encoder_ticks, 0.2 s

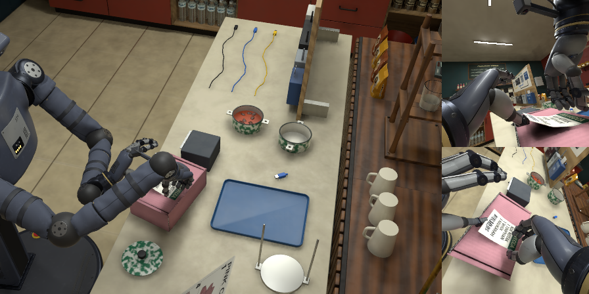R joints 75 20 -53 69 83 -87 -22, 614 -66 117, -15 -4 -99, 40 91 -10, 36, tips 15 21 124, 21 72 125, 4 73 125, -13 73 122, -27 75 109. L joints 45 -3 -75 90 -75 -115 83, 542 10 153, 83 48 -27, -8 -39 -92, 96, tips 15 9 123, 21 -106 124, 4 -106 126, -12 -106 122, -28 -105 102. Torso joints 632. Base. Camera 834 -1074 1280, -5 72 -69, 100 9 3
2898,2280,1440,2829,2991,1064,1797,36,15,21,124,21,72,125,4,73,125,-13,73,122,-27,75,109,2559,2014,1191,3075,1193,737,2994,96,15,9,123,21,-106,124,4,-106,126,-12,-106,122,-28,-105,102,632,0,0,2048

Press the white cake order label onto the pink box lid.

2893,2281,1439,2829,2989,1067,1794,36,15,21,125,21,73,125,4,72,125,-13,73,122,-27,75,109,2559,2014,1191,3074,1194,738,2994,96,15,8,123,21,-106,125,4,-105,125,-12,-107,122,-28,-105,102,632,0,0,2048
